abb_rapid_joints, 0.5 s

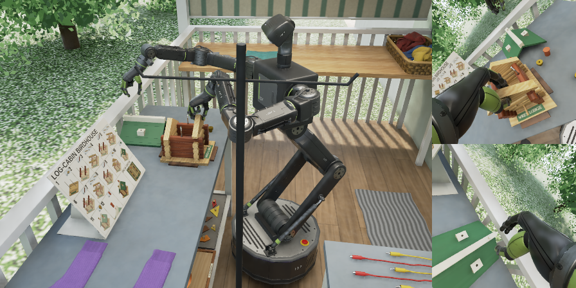R joints 96 55 -79 64 82 -67 11, 630 -423 229, 2 5 -100, 100 -1 2, 37, tips 15 21 124, 23 72 125, 7 73 125, -10 40 66, -21 39 59. L joints 83 8 -72 112 55 -95 62, 398 -99 188, 2 3 -100, -84 55 0, 18, tips 16 -31 124, 24 -64 125, 7 -64 125, -10 -43 56, -22 -42 51. Torso joints 385. Base. Camera 881 1273 942, -32 -79 -53, -92 39 -3
T_ROB_R: MoveAbsJ [95.8,55.1,-79.1,64.4,81.7,-67.4,10.9], vmax, fine, tool0;
T_ROB_R: g_MoveTo 36.9;
T_ROB_R: Set_thumb [15.1,20.6,124.4];
T_ROB_R: Set_index [23.2,72.2,125.4];
T_ROB_R: Set_middle [6.8,72.8,125.4];
T_ROB_R: Set_ring [-9.8,40.2,66.0];
T_ROB_R: Set_little [-21.0,39.0,59.5];
T_ROB_L: MoveAbsJ [83.1,7.6,-71.6,111.7,54.7,-94.5,61.7], vmax, fine, tool0;
T_ROB_L: g_MoveTo 18.2;
T_ROB_L: Set_thumb [15.6,-31.1,123.8];
T_ROB_L: Set_index [23.6,-64.3,125.1];
T_ROB_L: Set_middle [7.0,-64.3,124.9];
T_ROB_L: Set_ring [-10.4,-42.9,56.0];
T_ROB_L: Set_little [-21.6,-41.5,51.2];
Set_torso [384.9];
Set_base [0.0,0.0,0.0];

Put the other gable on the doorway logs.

T_ROB_R: g_MoveTo 37.0;
T_ROB_R: Set_thumb [15.2,20.8,123.6];
T_ROB_R: Set_index [23.2,72.7,126.1];
T_ROB_R: Set_middle [6.9,72.7,125.5];
T_ROB_R: Set_ring [-9.9,40.3,65.7];
T_ROB_R: Set_little [-21.6,39.0,59.6];
T_ROB_L: MoveAbsJ [82.9,7.3,-72.1,111.5,54.0,-94.4,61.7], vmax, fine, tool0;
T_ROB_L: g_MoveTo 2.8;
T_ROB_L: Set_thumb [18.0,-56.6,113.8];
T_ROB_L: Set_index [21.9,-52.0,120.9];
T_ROB_L: Set_middle [6.0,-51.4,119.0];
T_ROB_L: Set_ring [-10.6,-42.6,55.9];
T_ROB_L: Set_little [-21.0,-41.0,51.5];
Set_base [0.1,0.1,0.0];
